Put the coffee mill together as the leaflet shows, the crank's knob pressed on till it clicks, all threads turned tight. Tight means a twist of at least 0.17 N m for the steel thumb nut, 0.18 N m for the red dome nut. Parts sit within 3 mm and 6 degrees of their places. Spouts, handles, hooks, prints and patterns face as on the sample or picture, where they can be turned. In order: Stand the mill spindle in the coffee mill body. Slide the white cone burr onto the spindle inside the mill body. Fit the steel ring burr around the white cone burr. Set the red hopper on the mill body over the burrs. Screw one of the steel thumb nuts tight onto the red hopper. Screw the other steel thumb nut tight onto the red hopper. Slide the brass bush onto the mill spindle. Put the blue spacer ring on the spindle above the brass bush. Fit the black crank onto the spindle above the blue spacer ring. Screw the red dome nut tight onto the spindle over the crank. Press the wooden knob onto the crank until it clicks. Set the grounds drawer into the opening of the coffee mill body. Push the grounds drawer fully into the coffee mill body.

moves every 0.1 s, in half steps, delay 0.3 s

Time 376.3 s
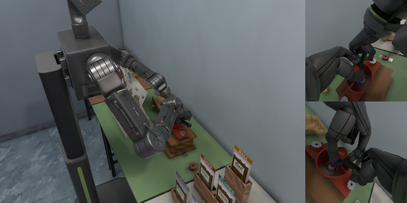C535 R529721513496600509577498564005t515526590i515549592m506537553r491536547l482535543e489671423 L522714521499594466400501506028t513482604i520442605m506440605r491466555l482467550e450666596

L463498529t494493500
L457500498t497495500
L460498472t500499500
L478498454
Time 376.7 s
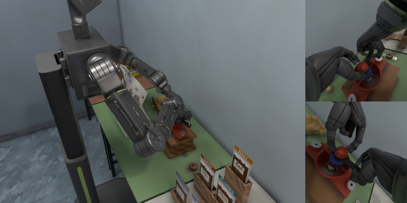C535 R529721514495600509577498564005t515526590i515549592m506537553r491536547l482535543e489671423 L521714528499594466400501506031t513483605i520440605m506440605r491466555l482467550e449663600

L495500444
L515500454i500509499
L529500471i500508499m500505499
L535498500i500502500m500506499e529484487
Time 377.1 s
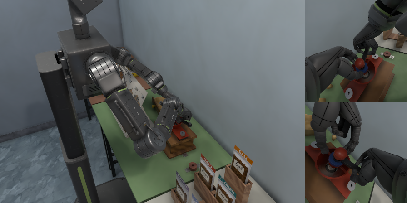C535 R529721514495600509577498564005t514526590i515549592m506537553r491536547l482535543e489671423 L517714525499594466400501505034t512481605i520433606m505436606r491466555l482467550e446665601

L535498529i500499500m500503499
L518498547m500500499
L497498553m500499500
L476498545
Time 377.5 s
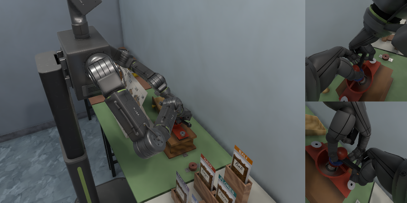C535 R529721513496600509577498564005t515526590i515549592m506537553r491536547l482535543e489671423 L522714521499594466400501506028t513482605i520441605m505440605r491466555l482467550e450666596

L463498529t495493499
L457500498
L460500472t499499500
L478500454
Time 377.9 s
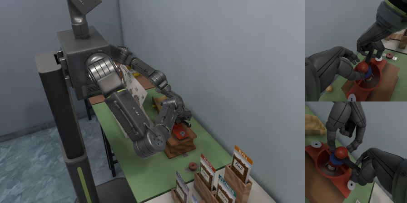C535 R529721514495600509577498564005t515526590i515549592m506537553r491536547l482535543e489671423 L521714528499594466400501506031t513483605i520440605m505440605r491466555l482467550e449663600

L495500444t501501500
L515500454i500509500
L529500471i500508499e534494470
L535498500i500503500m501506499
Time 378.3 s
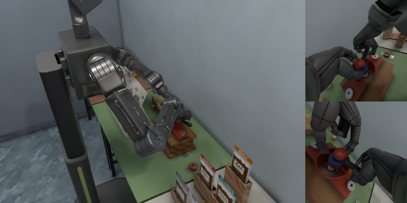C535 R529721514495600509577498564005t514526591i515549592m506537553r491536547l482535543e489671423 L517714525499594466400501505034t512481605i520433606m505437606r491466555l482467550e446665601

L535498529i500499500m500503499
L518498547m500501500
L497498553m500499500
L476498545t496496499
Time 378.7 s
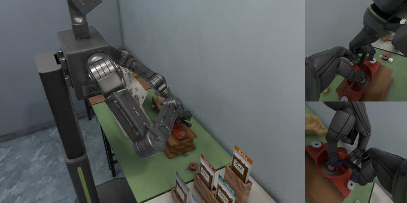C535 R529721513496600509577498564005t515526590i515549592m506537553r491536547l482535543e489671423 L522714522498594466400500506029t513483605i520441605m505441605r491466555l482467550e451665596

L463498529t493493499
L457500498
L460498472t499499500
L478500454t501501500
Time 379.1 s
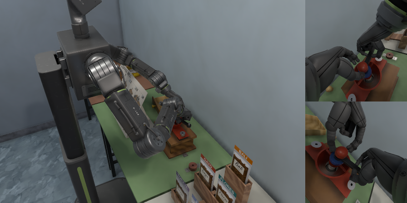C535 R529721514495600509577498564005t515526590i515549592m506537553r491536547l482535543e489671423 L521714528499594466400501506031t514483604i520440605m505440605r491466555l482467550e449664600

L497500445e522510467
L516500453i501508499
L529498465i501509499
L535498495i500504499m501504500
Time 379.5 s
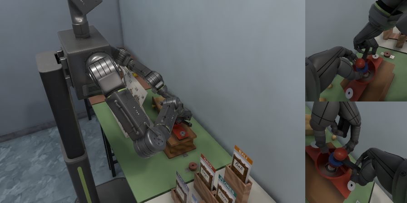C535 R529721514495600509577498564005t514526590i515549592m506537553r491536547l482535543e489671423 L518714526499594466400501505033t512481604i519433606m505439605r491466555l482467550e446666601

L533498524i500500501
L508498531i500498500
L483498524m500499500
L475498516t497496500m500499500
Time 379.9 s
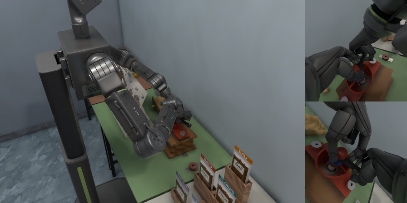C535 R529721513496599509577498564005t515526590i515549592m506537553r491536547l482535543e489671423 L522714521499594466400501506029t512482604i520442605m505440605r491466555l482467550e450666596

Lt496496500
hold
Lt500499500
Lt501501500
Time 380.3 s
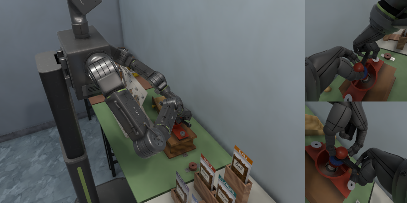C535 R529721514495600509577498564005t515526590i515549592m506537553r491536547l482535543e489671423 L521714525499594466400501506030t513482604i520440605m505439605r491466555l482467550e449665598

hold
L497500503
L491500516
L484502527
L477500514
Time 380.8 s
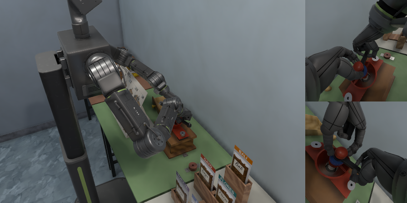C535 R529721514495600509577498564005t515526590i515549592m506537553r491536547l482535543e489671423 L520714525499594466400501506030t513482605i520439605m505439605r491466555l482467550e448665599

L474500488i499502500
L485500465i499504500e509508482
L499500452i499507500
L517500455i499510500
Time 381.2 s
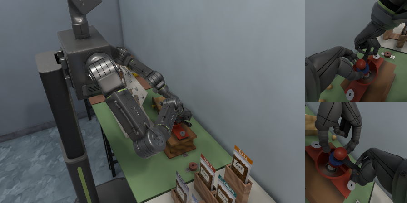C535 R529721514495600509577498564005t515526590i515549592m506537553r491536547l482535543e489671423 L518714527499594466400501506032t513482605i521435605m505439605r491466555l482467550e446665601

L530500467i500509499m501503500
L537498496i500503499
L533498524i500498500
L508498531i500497500
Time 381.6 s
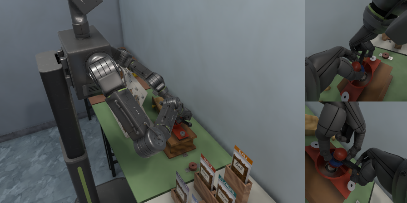C535 R529721514495600509577498564005t514526590i515549592m506537553r491536547l482535543e489671423 L519714522499594466400501506030t513482604i519441606m505437606r491466555l482467550e448666598

L483498524
L475498516t496496499
Lt495495499
hold
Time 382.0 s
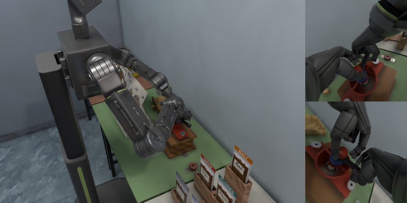C535 R529721514495600509577498564005t515526590i515549592m506537553r491536547l482535543e489671423 L523714523499594466400501506032t516485605i520440605m505440605r491466555l482467550e451665596

Lt500499500
L496498499t501501500
hold
Lt500498500i500502500m500503500
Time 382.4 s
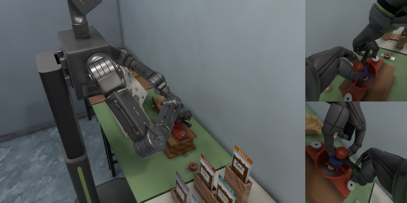C535 R529721514495600509577498564005t515526590i515549592m506537553r491536547l482535543e489671423 L520714525499594466400501506028t512481604i520440605m505440605r491466555l482467550e448665599

Lt500496500i500504500m500505500
L496496501m500505500
Lt500501500i500504500m500500499
L496496501500502500500t501495499i500501500m500503499
L498498501500508500500t502484495i499506498m500509496r500500498l501499498
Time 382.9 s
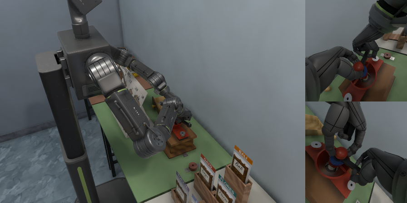C535 R529721514495600509577498564005t515526590i515549592m506537553r491536547l482535543e489671423 L520714524499594466400501506025t512480604i520442605m505442606r491466555l482467550e448665599

L498498501500514500500t502476492i499510497m499513495
L500498500500524500500t501481494i499509497m500510496r500500497
L500498500500534500500t501482495l501500498
L499498502500540500500m500510497r500500498e531454515
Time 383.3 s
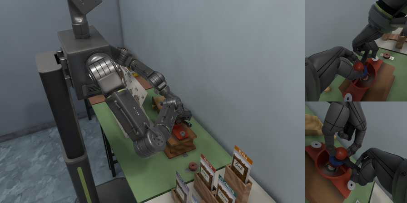C535 R529721514495600509577498564005t515526590i515549592m506537553r491536547l482535543e489671423 L520714524498594466400501508022t513478604i520443605m505443605r491466554l482467549e449665599

L499498502500542500500t500479493i499510497m500511496r500500498l500500498
L499498502500544500500t499476491i499511497m500512496r500500498l500500498
L500496500500544500500t498474490i499513497r500500498
L500496500500544500500r500500498l500500498
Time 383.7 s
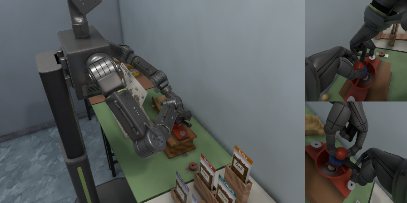C535 R529721514495600509577498564005t514526591i515549592m506537553r491536547l482535543e489671423 L520714524492594467403500525022t515478604i520443605m505444605r492466552l483467547e451661601

L502496501500544500500i498513496m499513495r500499498
L502498501498544499500r500499498l500499498
L500498500498544499500
L500498500498544499500t496474490m501511496r500499498
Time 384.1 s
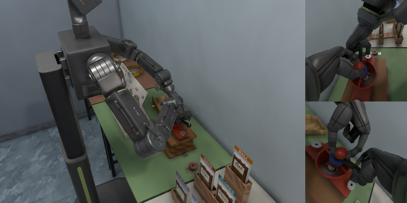C535 R529721514495600509577498564005t515525591i515549592m506537553r491536547l482535543e489671423 L520714525485594470411500546021t516478604i520443605m505444605r492466550l482467545e456654602

L499496498500546500500
L499496498500546500500t493474489l500499499
L499496498500546500500
L499496498500540500500
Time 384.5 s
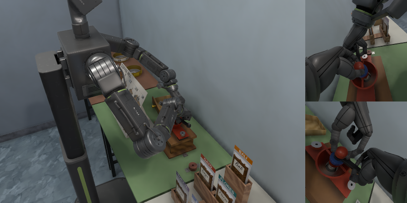C535 R529721514495600509577498564005t515525591i515549592m506537553r491536547l482535543e489671423 L521714525478594474424501565021t518478604i519443605m505445604r492465547l482466543e460651600

L498496499500532500500
Lt492473489
L496498499500512500500
hold
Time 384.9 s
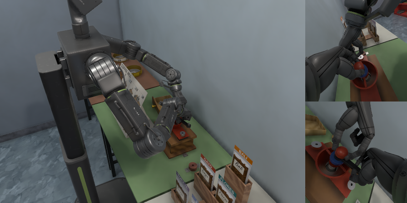C535 R529721513495600509577498564005t515525591i515549592m506537553r491536547l482535543e489671423 L521714525473594480440500580021t517478604i519444605m505445604r492464547l482465542e462652595

hold
Lt493474489i500513496m500509497
hold
L496498501t496480493i500510497m500507497
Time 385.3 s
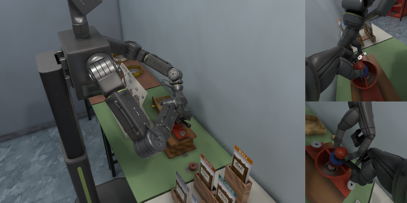C535 R529721513495600509577498564005t515525591i515549591m506537553r491536547l482535543e489671423 L521714525472594481446500584021t515478604i519443605m505446604r492464547l482465542e463653593

Lt499493498i499503499m500502499e502494499
Lt501501500i499500500m500499500
Lt500501500i499499500
Lt499502500i500498500m500498500
Lt499502500i500498500m500497500
Lt499506500i500494500m500493500r500501501l500501501
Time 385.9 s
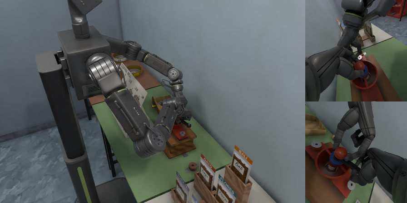C535 R529721514495600509577498564005t515525591i515549591m506537553r491536547l482535543e489671423 L521714525472594481446500584023t515479604i519442605m505445605r492464547l482465542e464652593

Lt499506500i501493500m500491500r500502503l501502502
Lt499504500i501495500m500494500r500501505l500501503
Lt499502500i501500500m500496500r500501504l501502504
Lm500497501l500501505
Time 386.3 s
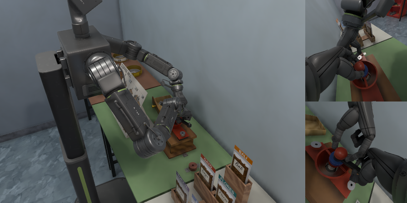C535 R529721514495600509577498564005t515525591i515549592m506537553r491536547l482535543e489671423 L521714524472594482446500584029t515482604i519439605m505442605r492465547l482465542e464652593

Lt499500500i500501500r500499503
Lr500499503
Lm501498500
Ll501500501
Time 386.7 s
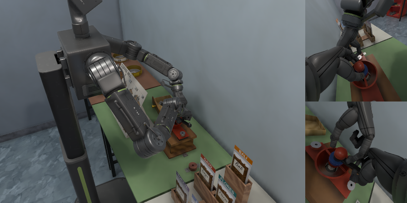C535 R529721514495599509577498564005t515525591i515549592m506537553r491536547l482535543e489671423 L521714525472594482446500584038t513486604i520435605m505436605r492466552l482467547e464652593

Lr500501501
Lm500499500
L498496499500498500500t500497500i500502500m500502500
L496496499498488499500t500495500i500504500m500505500
L496496501498476499500i500504500m500505500
L493498502500464500500i500501500m499502500
